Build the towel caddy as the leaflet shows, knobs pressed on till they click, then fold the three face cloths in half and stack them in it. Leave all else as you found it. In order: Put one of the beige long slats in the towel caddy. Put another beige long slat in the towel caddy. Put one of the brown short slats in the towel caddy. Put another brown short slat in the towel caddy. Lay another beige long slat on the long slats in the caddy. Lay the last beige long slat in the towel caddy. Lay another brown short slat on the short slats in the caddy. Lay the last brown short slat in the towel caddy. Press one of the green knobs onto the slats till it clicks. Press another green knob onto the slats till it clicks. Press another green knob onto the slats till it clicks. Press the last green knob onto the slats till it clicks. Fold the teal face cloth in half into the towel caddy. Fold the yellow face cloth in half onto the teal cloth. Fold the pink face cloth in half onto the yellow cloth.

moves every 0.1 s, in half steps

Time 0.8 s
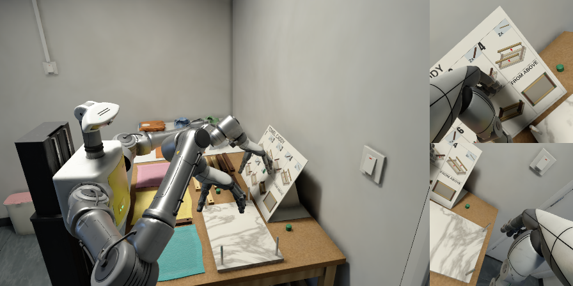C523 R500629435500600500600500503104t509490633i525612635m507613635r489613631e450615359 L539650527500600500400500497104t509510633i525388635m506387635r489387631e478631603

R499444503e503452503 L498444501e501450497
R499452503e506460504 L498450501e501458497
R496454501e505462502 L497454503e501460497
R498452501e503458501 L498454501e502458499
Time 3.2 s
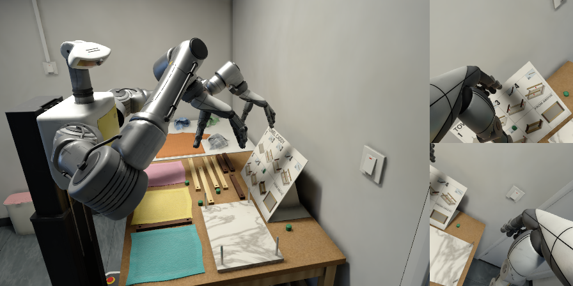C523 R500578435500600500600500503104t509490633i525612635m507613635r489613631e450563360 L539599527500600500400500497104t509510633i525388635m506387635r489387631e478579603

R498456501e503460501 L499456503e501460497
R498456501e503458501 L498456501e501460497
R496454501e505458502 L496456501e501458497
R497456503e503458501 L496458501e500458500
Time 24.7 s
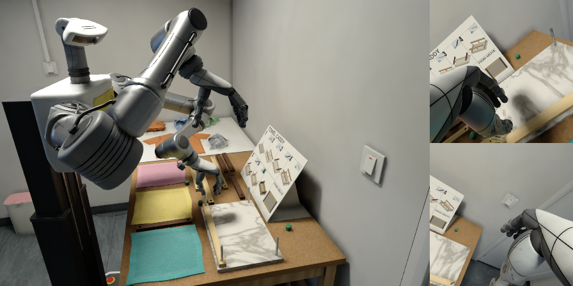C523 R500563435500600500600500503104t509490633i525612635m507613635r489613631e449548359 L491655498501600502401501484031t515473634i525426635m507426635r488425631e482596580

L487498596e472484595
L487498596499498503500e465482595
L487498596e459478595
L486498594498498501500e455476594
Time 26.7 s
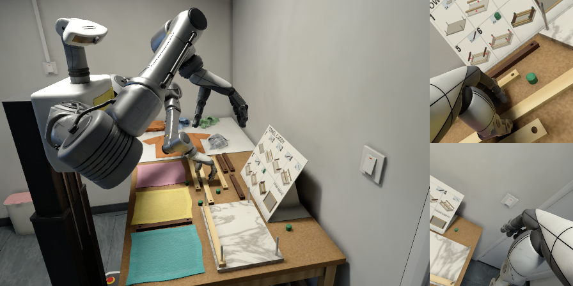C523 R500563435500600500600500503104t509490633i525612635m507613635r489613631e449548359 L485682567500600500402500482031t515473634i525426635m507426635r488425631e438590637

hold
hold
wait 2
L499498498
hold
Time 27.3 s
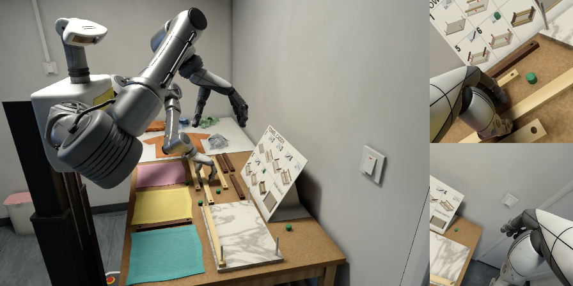C523 R500563435500600500600500503104t509490633i525612635m507613635r489613631e449548359 L485682566500600500402500482031t515473634i525426635m507426635r488425631e438591637

hold
hold
L498504501
L498512501498500501500
L497516499
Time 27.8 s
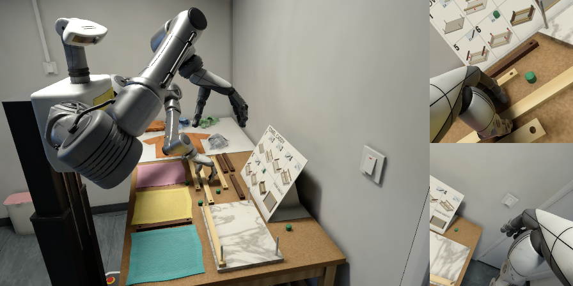C523 R500563435500600500600500503104t509490633i525612635m507613635r489613631e449548359 L485684566500600500402500482031t515473634i525426635m507426635r488425631e438591637

L497514499
L498510501
L500506500
L500504500
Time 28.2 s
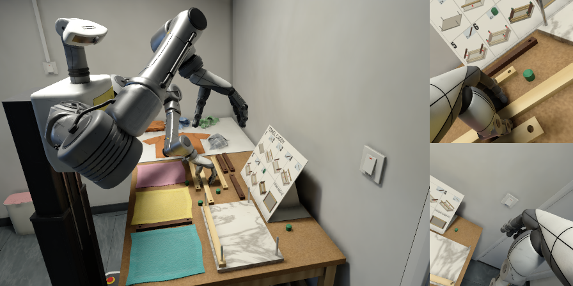C523 R500563435500600500600500503104t509490633i525612635m507613635r489613631e449548359 L485686566500600500402500482032t515474634i525426635m507426635r488425631e438593637

L503504501t500499500
L503504501
L503504501
hold
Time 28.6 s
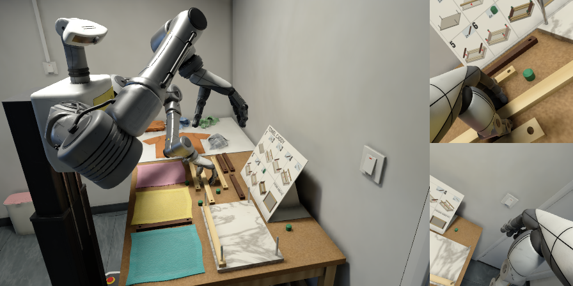C523 R500563435500600500600500503104t509490633i525612635m507613635r489613631e449548359 L486687567500600500402500481031t515473634i525426635m507426635r488425631e438593636

hold
Lt500499499
hold
Lt501497500i499502500m500501500r500501500
Lt501496500i499505500m500505500r500504500
Li500505500
Lt500501500i500505500m500505500r500504500
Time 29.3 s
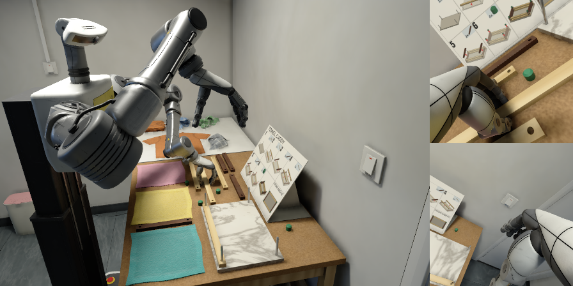C523 R500563435500600500600500503104t509490633i525612635m507613635r489613631e449548359 L486687567500600500402500481024t515470634i525430636m507430635r488428631e438594636

Li500505500m500505500r500504500
Li500503500m500505500r500504500
Li500500499m500505500r500504500
Lt500498500i500502500m500500499r500505500
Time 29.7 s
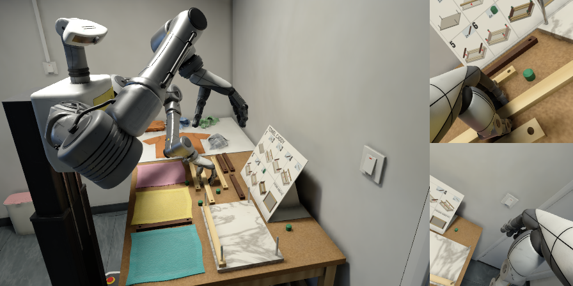C523 R500563435500600500600500503104t509490633i525612635m507613635r489613631e449548359 L486687567500600500402500481023t515473634i525434635m507434636r488433631e438594636

Lt501487497i499507498m500502499r500507500
Lt502476493i498513496m500504497
Lt503470490i498515494m499507497r500504498
Lt503472490r500506498
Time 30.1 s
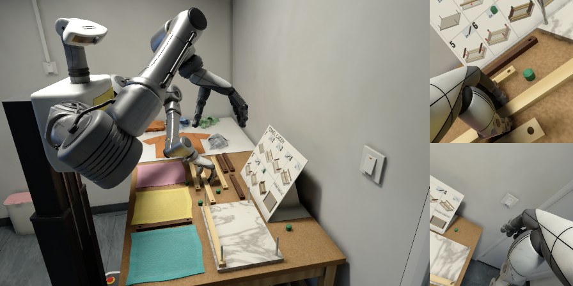C523 R500563435500600500600500503104t509490633i525612635m507613635r489613631e449548359 L486687567500600500402500482019t515470634i524436635m507435634r488436632e438594636

Lt503472490i498516494m500507497
Lt503472490r501505498
Lt502472491m500507498r501506498
Lt502472491
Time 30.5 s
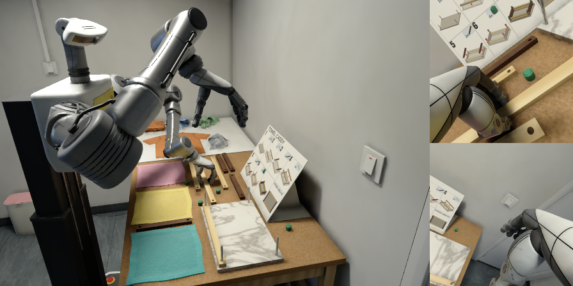C523 R500563435500600500600500503104t509490633i525612635m507613635r489613631e449548359 L486687567500600500402500482019t515470634i524436635m507435635r489436632e438594636

L498490501t502472490r500505498
L498482501t502472490
L500470500t502472490
L499460498t502472490e508472504
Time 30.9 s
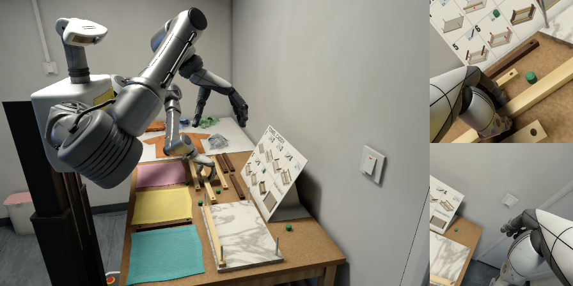C523 R500563435500600500600500503104t509490633i525612635m507613635r489613631e449548359 L486684567500600499402500481019t515470634i524436635m506435635r489436632e438592637

L497446499t502472490
L498438501t502472490
L498428501t502472490
L500418500t502472490e500446511
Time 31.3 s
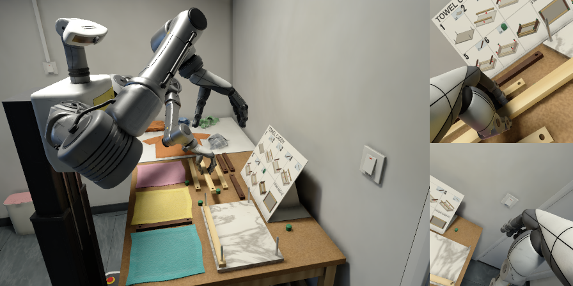C523 R500563435500600500600500503104t509490633i525612635m507613635r489613631e449548359 L486670567500600499402500482019t515470634i524435635m506435635r489436632e438584639

L501410496t502472490e503442508
L506410487t502472490e508446504
L520430466t502472490e533468486
L535454443t502472490e565490462
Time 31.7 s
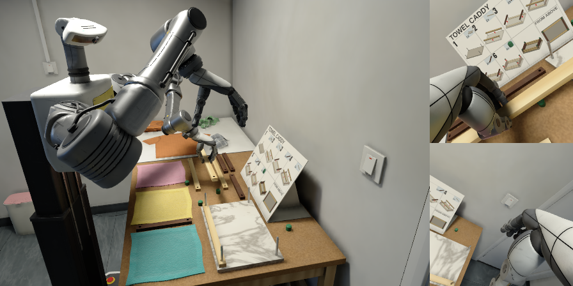C523 R500563435500600500600500503104t509490633i525612635m507613635r489613631e449548359 L488655564500600499402500482019t515470634i524435635m506435635r489436632e440574640

L546478427500502500500t502472490
L551492421t502472490
L552498418t502472490
L551498421t502472490r500506498e577520429
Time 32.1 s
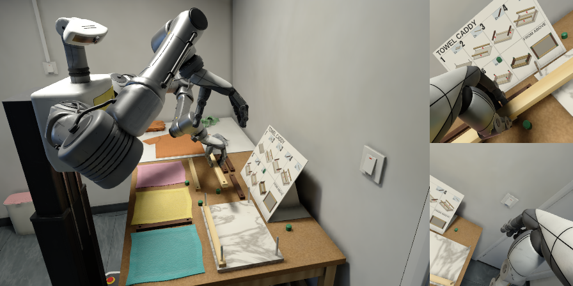C523 R500563435500600500600500503104t509490633i525612635m507613635r489613631e449547359 L498652548499600499402499482019t515470634i524435635m506435635r489436632e456577628

L549498421t502472490e572516426
L549500421501502497500t502472490e565514426
L551500421t501472490e560512424
L551498421t501472490e554512424
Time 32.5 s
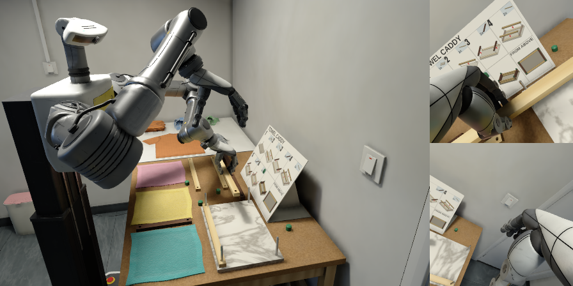C523 R500563435500600500600500503104t509490633i525612635m507613635r489613631e449547359 L509653531500600500401500483019t515470634i524435635m506435635r488436632e470580612

L550498419t501472490e549510423
L549498421t501472490e545508423
L549498421499502498500t501472490e539506425
L549498423t501472490e535506424
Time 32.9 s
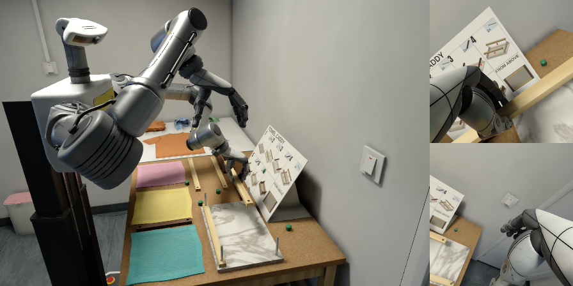C523 R500563435500600500600500503104t509490633i525612635m507613635r489613631e449548359 L520653515500600500401500483019t515470634i524435635m506435635r488436632e479582596

L549498423t501472490i498515494e531510419
L549498423t501472490e527508420
L546498427t501472490e522506424
L543496434t501472490e518504430
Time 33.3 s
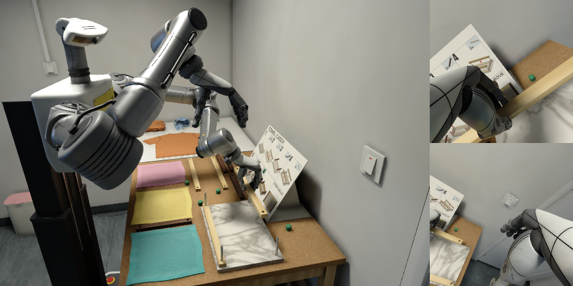C523 R500563435500600500600500503104t509490633i525612635m507613635r489613631e449548359 L531653496500600500401500484019t515470634i524435635m506435635r488436632e485583579

L537496442499502496500t501472490e512504438
L532500453t501472490e509506446
L525502462t501472490r500506497e507504453
L521506469t501472490
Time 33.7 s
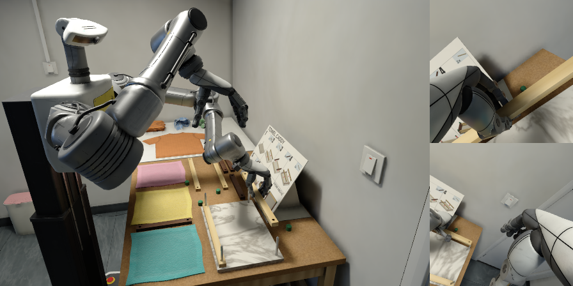C523 R500563435500600500600500503104t509490633i525612635m507613635r489613631e450547359 L538654486501600500401501485019t515470634i524435635m506435635r488436631e487583568

L517510475t501472490
L512518481t501472490r500505498
L508524487t500472490
L504528494t500472490
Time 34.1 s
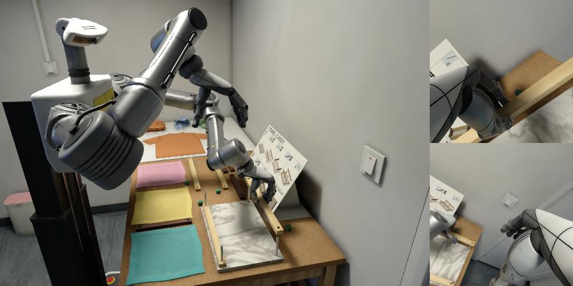C523 R500563435500600500600500503104t509490633i525612635m507613635r489613631e450548359 L541658482501600500401501485019t515470634i524435635m506435635r488436631e487586562

L501522497t500472490r501505498
L498516501t500472490
Lt500472491m500506498
Lt500472491
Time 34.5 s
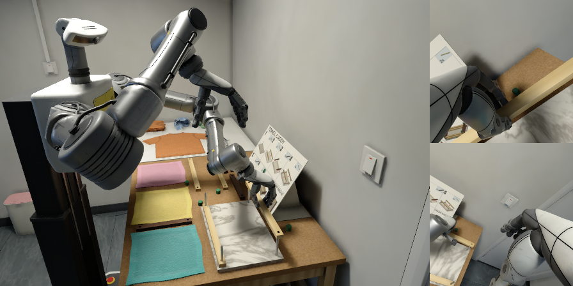C523 R500563435500600500600500503104t509490633i525612635m507613635r489613631e450548359 L541662482501600500401501485019t515470634i524435635m507435635r489436631e487589561

Lt500472490
Lt500472490
Lt500472490
Lt500473490
Lt500473490
L497498503t500473490
Lt500473490
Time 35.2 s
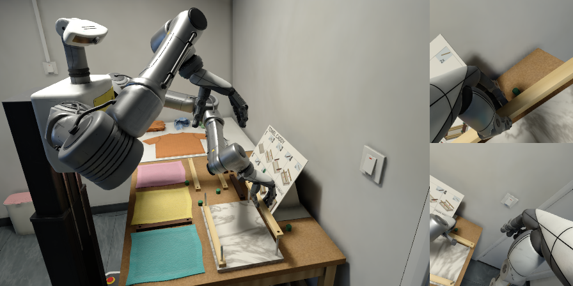C523 R500563435500600500600500503104t509490633i525612635m507613635r489613631e450548359 L541662482501600500401501485019t515470634i524435635m507435635r489436631e487589561

Lt500473491
Lt500473491
Lt500473491
L499498503498500501500t500473491
L499500503t499473491
L497502503498502501500t499473491
L496504501498502501500t499473491i499515495
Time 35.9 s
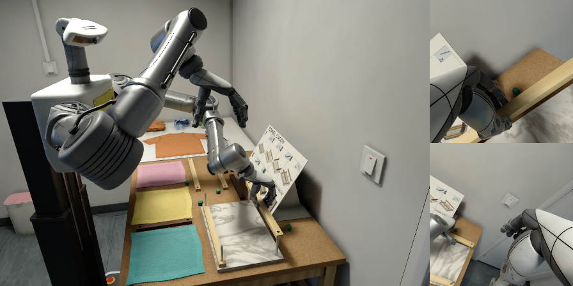C523 R500563435500600500600500503104t509490633i525612635m507613635r489613631e450548359 L541662482501600499401501485019t515470634i524435635m507435635r489436631e487589561

L497506503498500501500t499472491
L498508501t499472491
L498508501t499472490
L496510501t499472490i497513495
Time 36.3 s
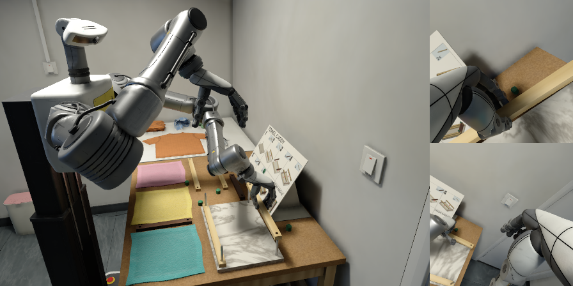C523 R500563435500600500600500503104t509490633i525612635m507613635r489613631e450548359 L541664482501600498401500485019t515470634i526436635m507436635r489436631e486590561

L496516501t499472490
L496520501t499472491i498514495
L497526503t499472491
L497536503t503472490i498515494m499507497r500503499e495518491
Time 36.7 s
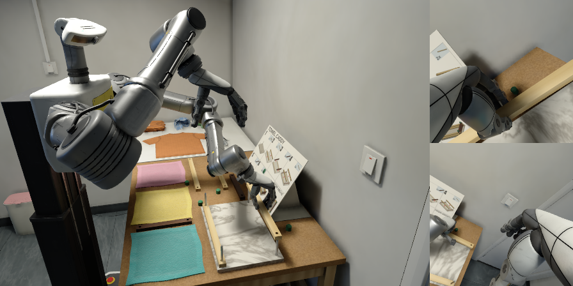C523 R499563435500600500600500503104t509490633i525612635m507613635r489613631e450548359 L541664482501600498401501485019t515470634i526436635m507436635r489436631e486591561

L496544501t503472490e494520489
L496544501t503471490e492524490
L498538501t500483494i498511496m500505498e492524490
L497528503t500488496r500501500e493518492
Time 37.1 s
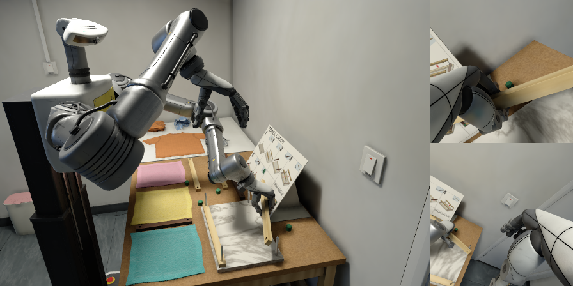C523 R500563435499600500600501503104t509490633i525612635m507613635r489613631e450548359 L541673482500600498401500485000t518453629i524444633m506443632r489439630e485595559

L495528504t500487495m500503499
L497528503t500486495i498511496m500503500
L498526501t500486494i498512495m500503500r500501500
L498524501t501486494i497513495m500503500
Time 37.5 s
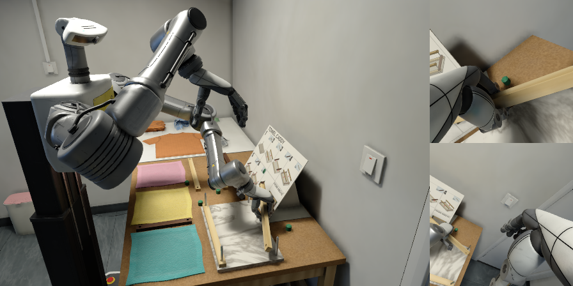C523 R500563435500600500600500503104t509490633i525612635m507613635r489613631e449547359 L541679482500600498401500485000t518453630i525444634m506445632r489439630e483599558

L496518501t501485493i497514495m500504499r500501500
L497512503t501484493r500501500
L499506503t501484493i498515494r500501500
Lt501483493m500503499
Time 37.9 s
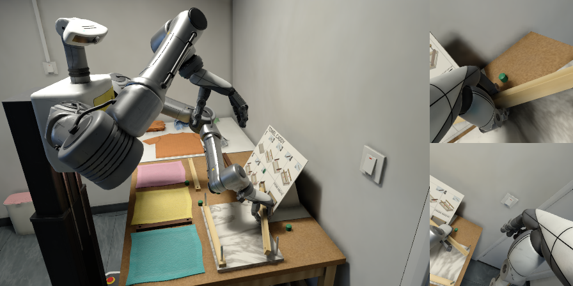C523 R500563435500600500600500503104t509490633i525612635m507613635r489613631e449547359 L541683482500600498401500485000t518453631i525445634m506447632r489440630e483602557

Lt501482493r500501500
Lt501482492i495514494m500503499r500502500
Lt501482492m500504499
L496494501t501482492i496516494
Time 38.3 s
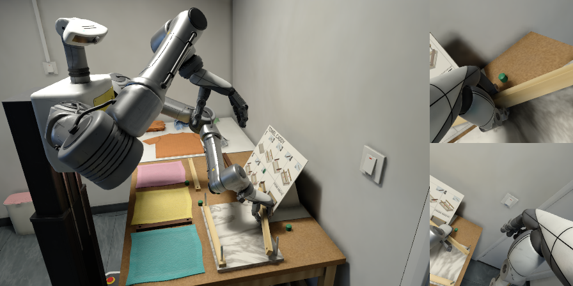C523 R500563435500600500600500503104t509490633i525612635m507613635r489613631e449547359 L541683482500600498401500485000t518453631i524444635m506447633r489441630e483602557

L496490501t501481492i499517493r500502499
L496486501t502481491i498518492
L497482503t502479491i494515493m499504498
L497476503t502479491r500501500
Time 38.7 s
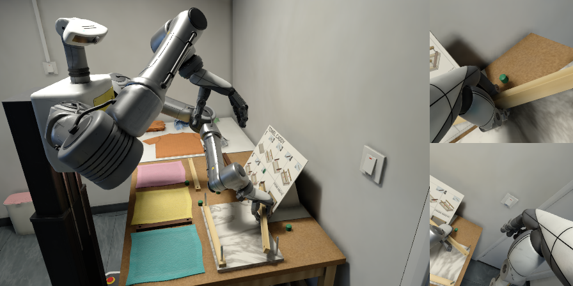C523 R500563435500600500600500503104t509490633i525612635m507613635r489613631e449547359 L541681482500600498401500485000t518454632i523445635m506448633r489443630e483601558

L496472501t502479491i498517492e507480502
L496468501t502479491i501518492
L496466501t502479490r500501500
L494466502t501479491
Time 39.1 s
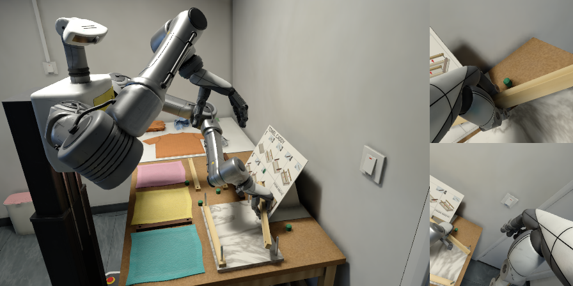C523 R500563435500600500600500503104t509490633i525612635m507613635r489613631e449547359 L540675482501600498401500485000t518453632i526446635m506449633r489442630e484597559

L496466501t501480491
L496468501t501480491r500502499
L496470501t501480491
L494474502t501480491
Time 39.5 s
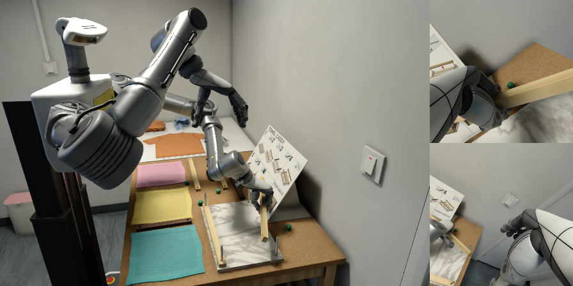C523 R500563435500600500600500503104t509490633i525612635m507613635r489613631e449547359 L540669482501600498401500485000t518453632i528447635m506449633r489443630e485594561

L494476502t502480491
L496480501t502480491i493516492e505488496
L498486501t502480491i493517492e504486499
L499490503t502480491r500501500
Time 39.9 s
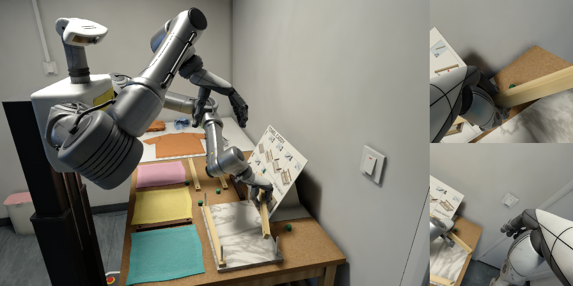C523 R500563435500600500600500503104t509490633i525612635m507613635r489613631e449547359 L539665482501600498401500485000t518453632i525445635m506449633r489443630e486591561

Lt502480491i497519491
Lt502480491
Lt502481491r500501500
Lt502481491
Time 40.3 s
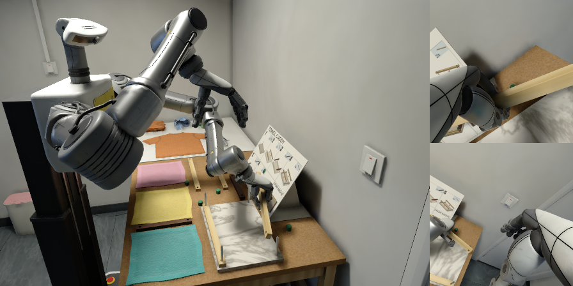C523 R500563435500600500600500503104t509490633i525612635m507613635r489613631e450547359 L539665482500600498401500485000t518453632i524445635m506449633r489444630e486590562

L494498502t502481491
L490498501t502481492r500501500
L485498499t502481492i496520491
L480498498500498500500t502481492
